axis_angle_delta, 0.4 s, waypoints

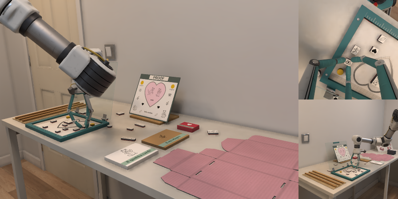R 347 -392 22, 1 0 -100, 74 67 0, 18, tips 0 -15 199, 14 8 199, -13 8 199. Base. Camera -802 -563 394, 97 -10 -23, -11 -99 -4

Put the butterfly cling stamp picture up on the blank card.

position: 0.0 0.0 0.1; gripper: 1.6; thumb: 0.0 -0.1 0.0; index: 0.0 0.0 0.1; middle: 0.0 0.0 0.1
base: 0.0 0.0 0.0
